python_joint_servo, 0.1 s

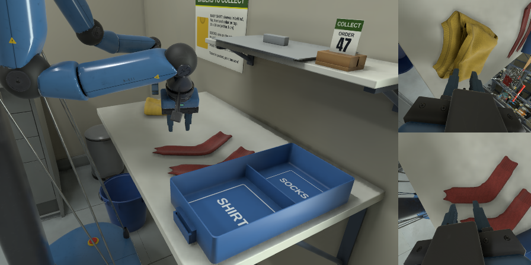R joints 17 -15 115 25 -98 -84, 362 -200 929, 14 40 -90, 95 -32 0, 37. L joints 24 19 62 29 -109 -40, 458 270 886, -21 -60 -77, -24 -73 63, 27. Torso joints 806. Base. Camera 73 -860 1257, 43 79 -44, 88 -47 1
right.servo_j([0.289, -0.262, 2.013, 0.444, -1.714, -1.459])
right.gripper.move(0.037)
left.servo_j([0.417, 0.340, 1.088, 0.508, -1.899, -0.695])
left.gripper.move(0.027)
torso.move(0.806)
base.move(0.000, 0.000, 0.000)

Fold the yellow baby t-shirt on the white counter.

right.servo_j([0.288, -0.261, 2.013, 0.444, -1.714, -1.458])
left.servo_j([0.388, 0.322, 1.170, 0.475, -1.908, -0.659])
left.gripper.move(0.030)
